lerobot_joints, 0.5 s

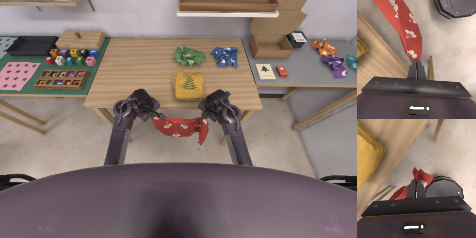R joints 0 2 -9 103 -22 -90 76, 476 -148 872, 21 0 -98, -69 -71 -15, 3. L joints 2 0 -5 100 -46 -91 -80, 477 142 872, 21 0 -98, -75 65 -16, 2. Torso joints 820. Base. Head 0 62. Camera 119 0 1512, 47 0 -88, 0 -100 0
{"right_j1.pos": -0.5, "right_j2.pos": 1.7, "right_j3.pos": -8.8, "right_j4.pos": 103.2, "right_j5.pos": -22.1, "right_j6.pos": -90.4, "right_j7.pos": 75.9, "right_grip.pos": 2, "left_j1.pos": 2.4, "left_j2.pos": -0.1, "left_j3.pos": -4.5, "left_j4.pos": 100.4, "left_j5.pos": -45.7, "left_j6.pos": -91.1, "left_j7.pos": -80.1, "left_grip.pos": 2, "t1.pos": 820.1, "forward.pos": 0.0, "left.pos": 0.0, "turn_left.pos": 0.0, "pan.pos": 0.1, "tilt.pos": 62.0}

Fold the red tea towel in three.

{"right_j1.pos": -0.5, "right_j2.pos": 1.7, "right_j3.pos": -8.7, "right_j4.pos": 103.3, "right_j5.pos": -22.1, "right_j6.pos": -90.4, "right_j7.pos": 75.9, "right_grip.pos": 0, "left_j1.pos": 2.5, "left_j2.pos": -0.1, "left_j3.pos": -4.6, "left_j4.pos": 100.4, "left_j5.pos": -45.7, "left_j6.pos": -91.1, "left_j7.pos": -80.0, "left_grip.pos": 0, "t1.pos": 820.2, "forward.pos": 0.0, "left.pos": 143.7, "turn_left.pos": 0.0, "pan.pos": 0.2, "tilt.pos": 62.0}
